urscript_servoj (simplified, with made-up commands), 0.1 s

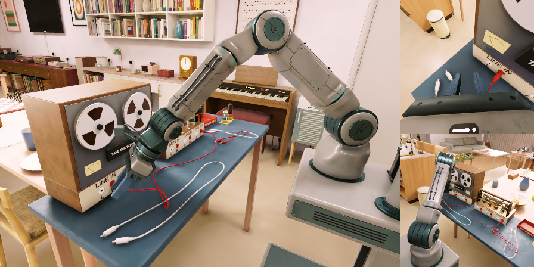R joints -28 45 18 93 -49 7 35, 575 465 882, 42 47 -78, 75 -67 0, 30. Torso joints 488. Base. Camera 138 806 1264, 45 -81 -38, -87 -49 3
servoj([-0.4922, 0.7850, 0.3074, 1.6317, -0.8468, 0.1159, 0.6107])
rq_move(185)
set_torso([0.488])
set_base([0.000, 0.000, 0.0000])

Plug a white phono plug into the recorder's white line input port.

servoj([-0.3046, 0.8587, 0.5702, 1.6103, -0.9013, 0.1722, 0.3956])
set_base([0.000, 0.000, 0.0001])
